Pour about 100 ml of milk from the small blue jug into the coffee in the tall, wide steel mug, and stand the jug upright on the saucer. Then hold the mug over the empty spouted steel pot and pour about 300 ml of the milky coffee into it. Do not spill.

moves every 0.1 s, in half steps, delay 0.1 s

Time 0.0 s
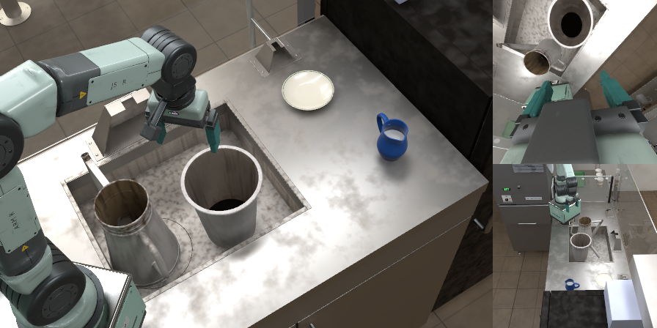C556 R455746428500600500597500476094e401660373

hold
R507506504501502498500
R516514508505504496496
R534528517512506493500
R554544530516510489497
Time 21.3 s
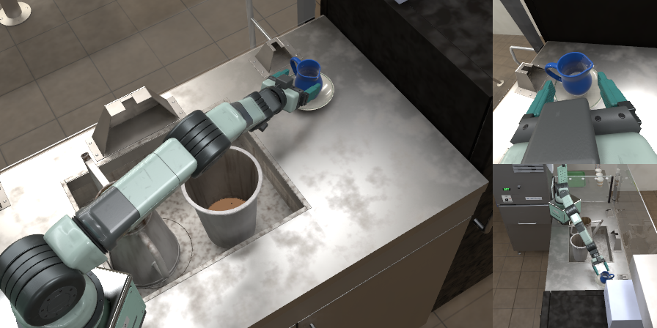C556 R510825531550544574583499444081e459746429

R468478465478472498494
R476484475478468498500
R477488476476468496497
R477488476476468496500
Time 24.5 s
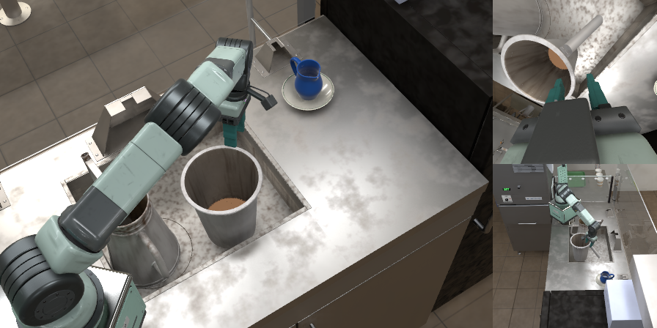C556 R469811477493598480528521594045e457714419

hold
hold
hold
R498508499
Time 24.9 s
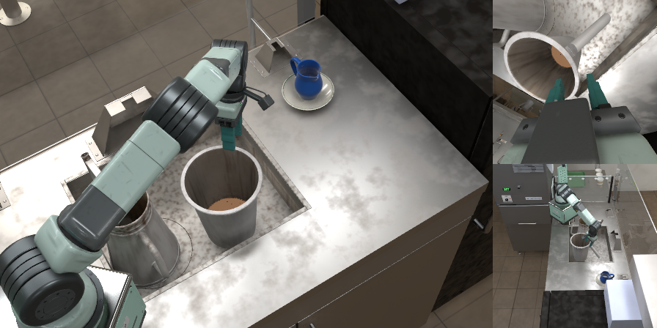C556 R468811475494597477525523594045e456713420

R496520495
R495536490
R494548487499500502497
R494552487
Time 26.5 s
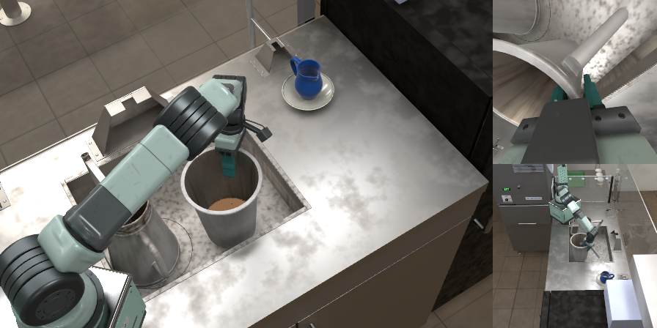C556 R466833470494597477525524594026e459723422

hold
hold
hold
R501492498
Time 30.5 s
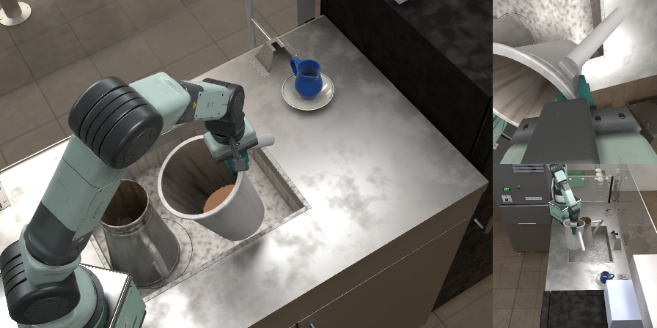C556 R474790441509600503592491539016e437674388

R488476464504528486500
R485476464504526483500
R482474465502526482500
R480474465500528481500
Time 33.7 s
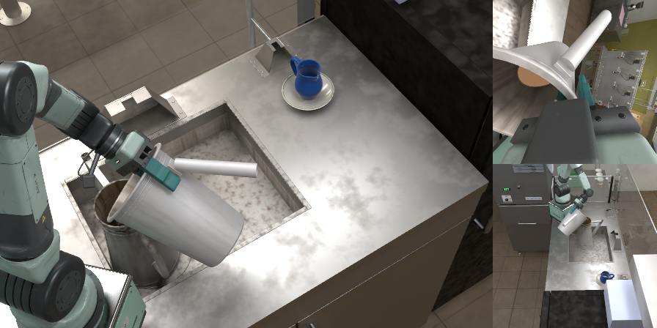C556 R444769419572562468556421475016e402664392

R491496503494500487500
R492496505495498490500
R493496503495500490500
R493494503497500491500
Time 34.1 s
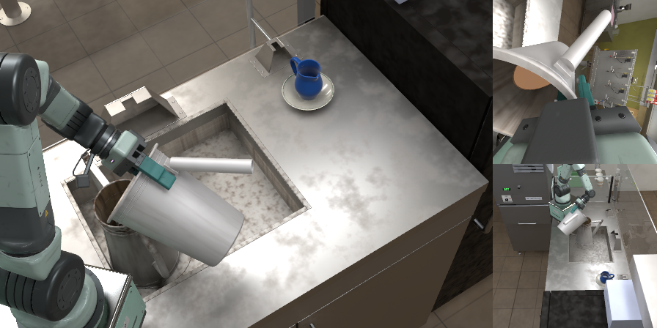C556 R442769420576555465551417478016e402667398

R494494501497500491500
hold
R500496500497500493500
R500494500
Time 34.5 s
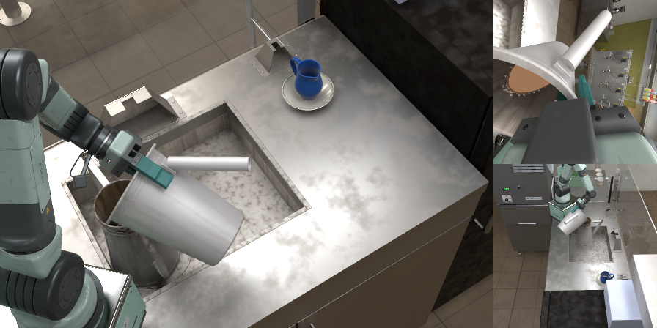C556 R441769420578552465548415478016e402667400

hold
hold
R500496500499500494500
hold
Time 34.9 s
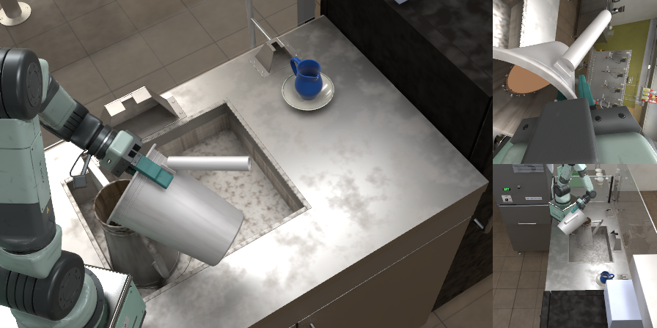C556 R441769420578552465548415479016e402667400

hold
hold
hold
hold
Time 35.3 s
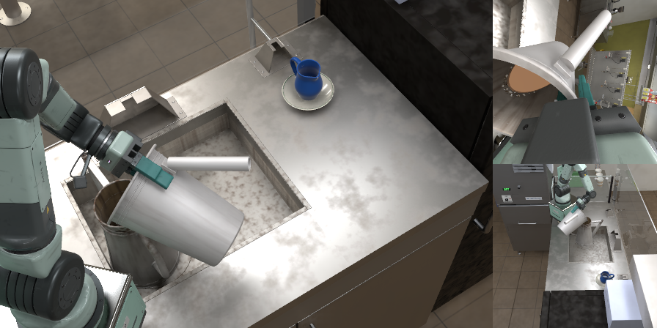C556 R441769420578552465547414479016e402668401

hold
hold
hold
hold
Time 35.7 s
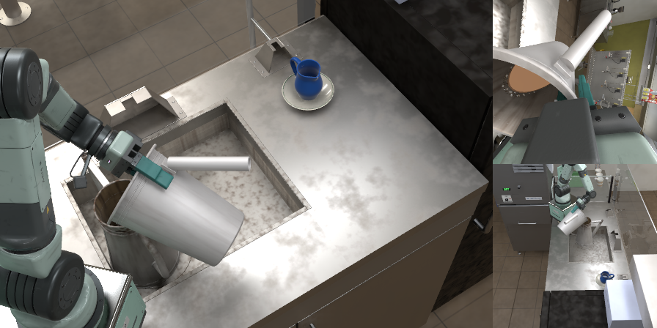C556 R441769420578552465547414479016e402668401

R497492501
R497492501497500493500
R496490502498500492500
R493490503497500491500
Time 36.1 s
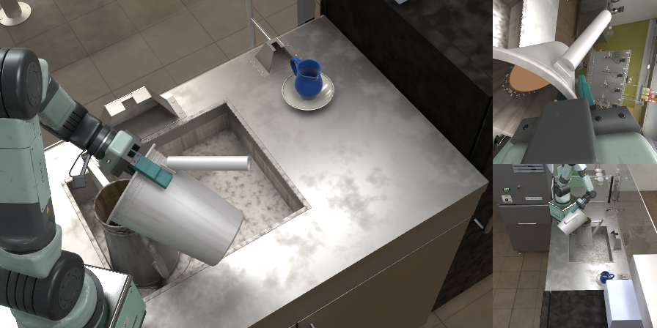C556 R441768420578551464547414479016e402668401

R491488503497500491500
R491488503495500490500
R491488503495500490500
R491488503496500488500
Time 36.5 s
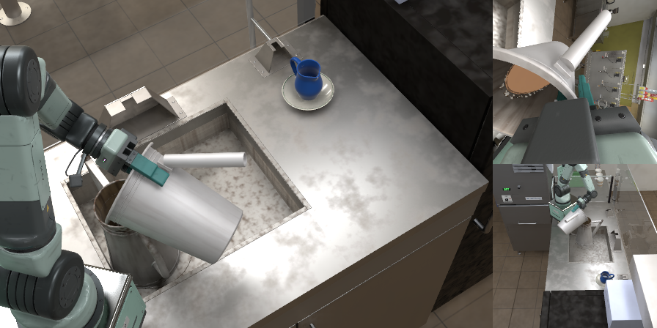C556 R440767421580548464543412480016e401668402

R491488503496500488500
R490488505496500488500
R491488503495500490500
R492488505495500490500
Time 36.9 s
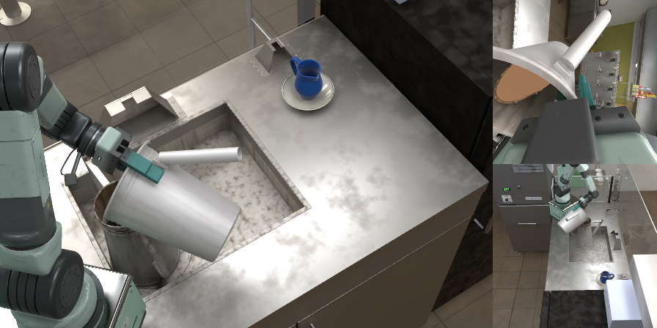C556 R437766422583542463538409482016e400670405

R493488503495500490500
R493490503497500491500
R494490501497500491500
R496490502497500491500
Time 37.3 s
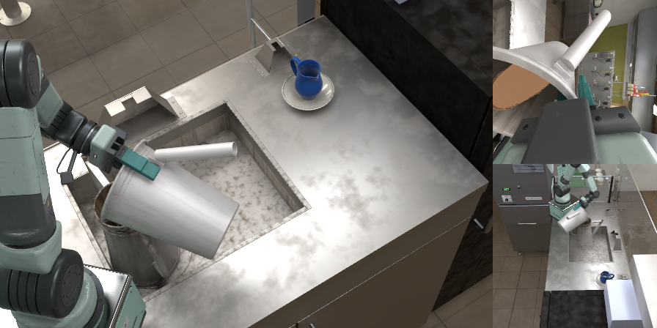C556 R436764422584538462535408484016e399670407

R496492502497500491500
R496492502
R496492502497500493500
R497492501497500493500
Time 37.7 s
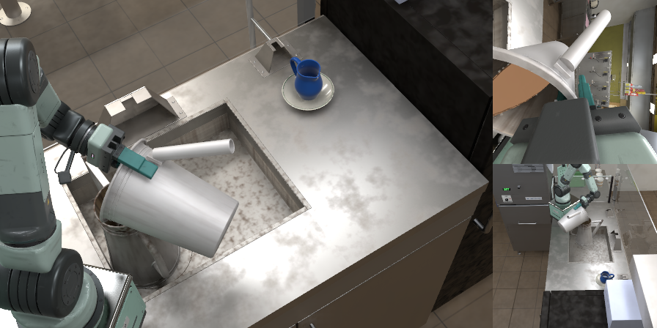C556 R435764423585536461532407485016e398671408

R497494501
R497494501497500493500
hold
R500494500498500492500
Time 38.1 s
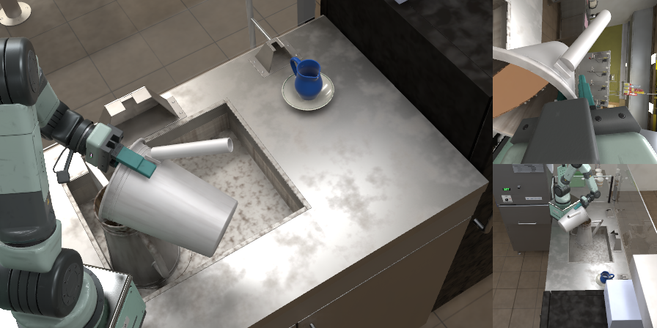C556 R434763423585534461531406486016e398671409

R500494500
hold
hold
hold
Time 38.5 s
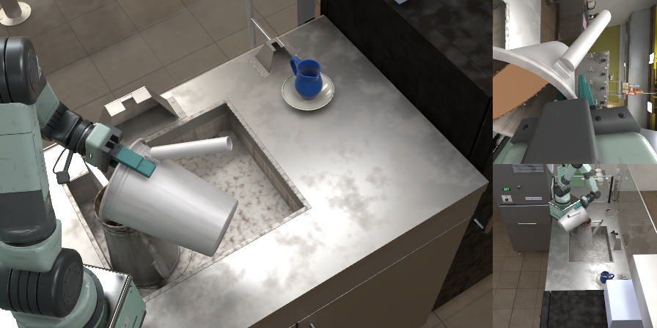C556 R434763423586533461530406486016e398672410

hold
R500492500
hold
hold
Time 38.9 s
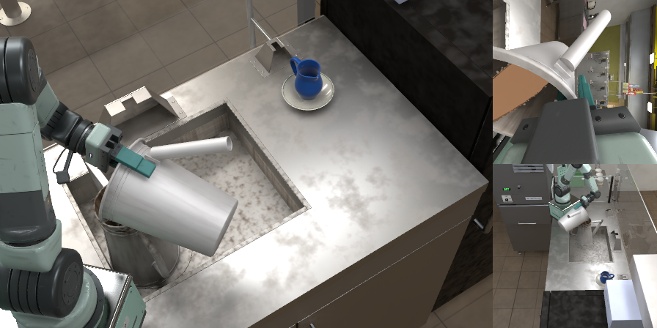C556 R434763423586533461530406486016e398672409

hold
hold
hold
hold
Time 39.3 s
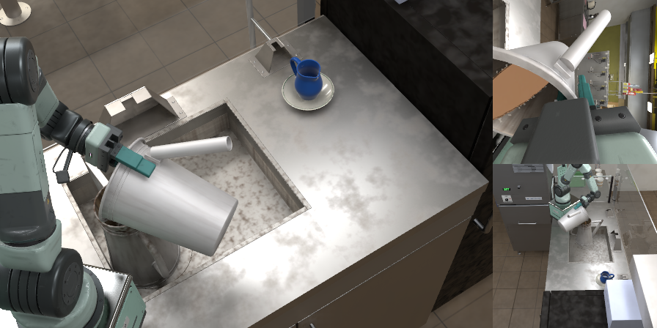C556 R434763423586533461530406486016e398671409

hold
R499494502497500493500
R496492502
R496492502495500492500
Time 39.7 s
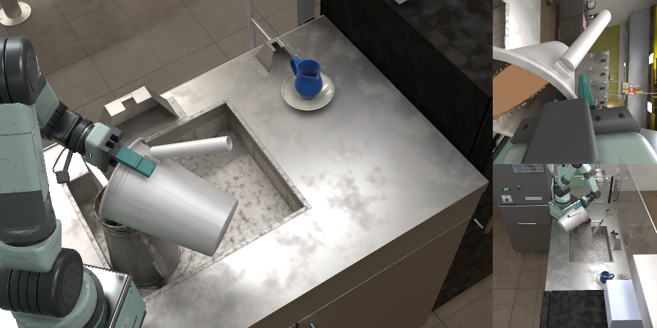C556 R434763423586533461530406486016e398672409

R496492502
R496492502498500492500
R496492502498500492500
R497494501497500491500
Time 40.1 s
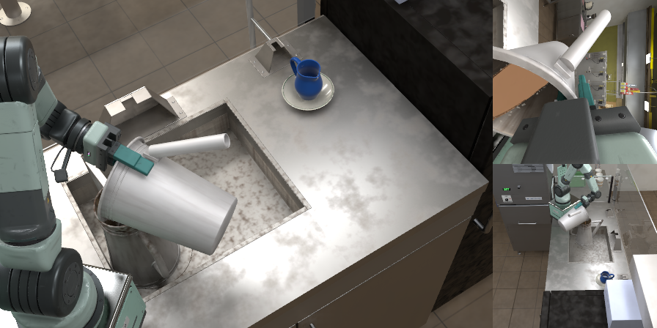C556 R434762423587531461528405487016e397672410

R497494501
R496492502497500493500
hold
hold
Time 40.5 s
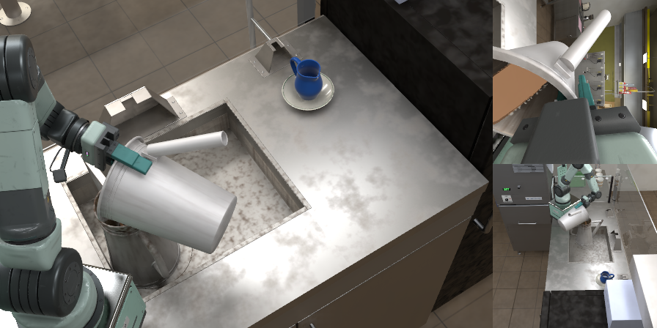C556 R433761424587528460526404488016e397673412

hold
hold
hold
hold
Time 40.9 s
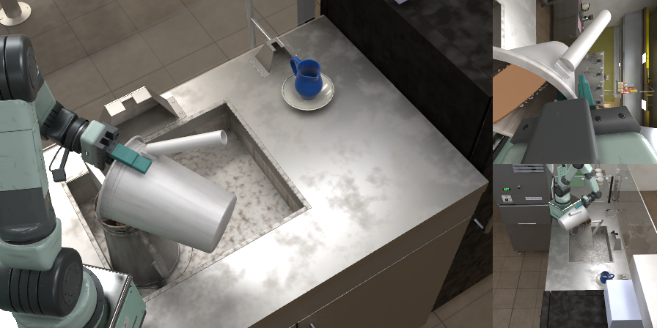C556 R433761424587528460526404488016e397673412

R498496499
R497494501497500493500
R497494501
R497494501497500493500
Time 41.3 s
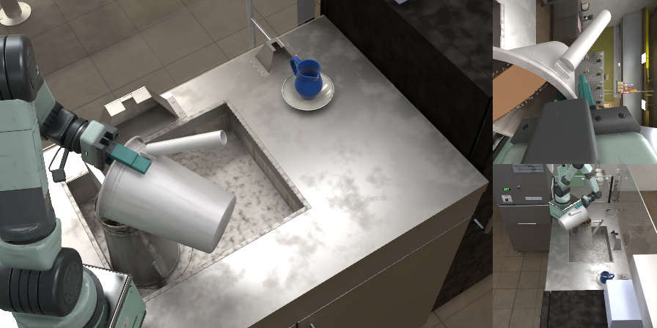C556 R432761424588528460525404489016e397673412

R497494501
R496494502498500492500
hold
R497494501497500493500
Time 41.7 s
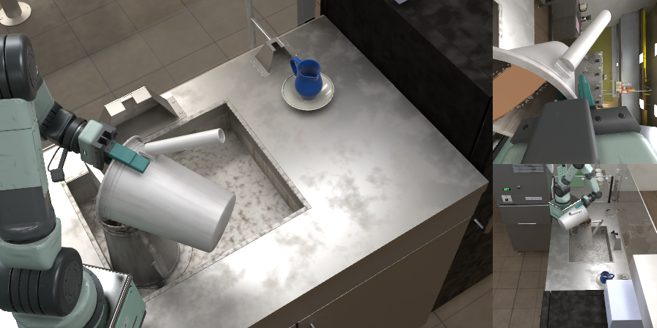C556 R432761424588526460523403489016e396674413

hold
R497494501497500493500
R496494502
hold
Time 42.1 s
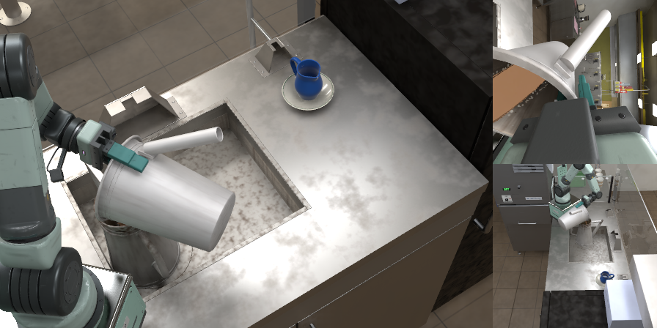C556 R431761424588524460522403490016e396674414

R499494502499500494500
R500496500
hold
hold
